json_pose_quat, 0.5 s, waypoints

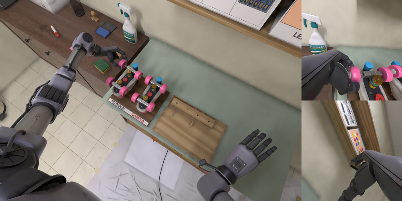R 444 -255 299, 75 -49 -44, 58 16 80, 96, tips 15 -12 123, 26 105 124, 5 106 125, -16 106 122, -40 102 103. L 542 443 154, -6 -72 -69, -99 -3 12, 43, tips 15 -18 124, 23 -76 126, 5 -76 125, -12 -43 55, -28 -40 51. Base. Head 33 69. Camera 207 30 869, 30 20 -93, 54 -84 0
{"right": {"position": [0.444, -0.255, 0.299], "rotation": [0.509, 0.634, 0.566, 0.139], "gripper": 0.096, "thumb": [0.015, -0.012, 0.123], "index": [0.026, 0.105, 0.124], "middle": [0.005, 0.106, 0.125], "ring": [-0.016, 0.106, 0.122], "little": [-0.040, 0.102, 0.103]}, "left": {"position": [0.542, 0.443, 0.154], "rotation": [0.309, 0.678, -0.623, 0.238], "gripper": 0.043, "thumb": [0.015, -0.018, 0.124], "index": [0.023, -0.076, 0.126], "middle": [0.005, -0.076, 0.125], "ring": [-0.012, -0.043, 0.055], "little": [-0.028, -0.040, 0.051]}, "base": [0.000, 0.000, 0.000], "head": [0.575, 1.201]}

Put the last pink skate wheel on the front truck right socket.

{"left": {"position": [0.543, 0.441, 0.154], "gripper": 0.028, "thumb": [0.017, -0.040, 0.119], "index": [0.022, -0.065, 0.123], "middle": [0.005, -0.065, 0.122], "little": [-0.027, -0.040, 0.051]}, "head": [0.572, 1.200]}
